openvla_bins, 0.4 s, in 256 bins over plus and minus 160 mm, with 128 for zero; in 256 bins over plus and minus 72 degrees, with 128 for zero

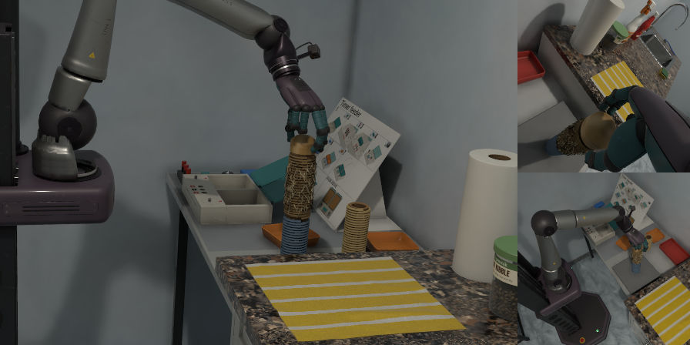R 95 -65 1779, -8 95 30, 63 28 -72, 66, tips 15 6 124, 24 87 125, 6 87 125, -10 40 66, -21 39 60. Base. Camera 788, 8 -95 -30

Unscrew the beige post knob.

128 128 128 122 205 151 176 128 128 128 128 128 128 128 128 128 128 128 128 128 128 128 128 128 128
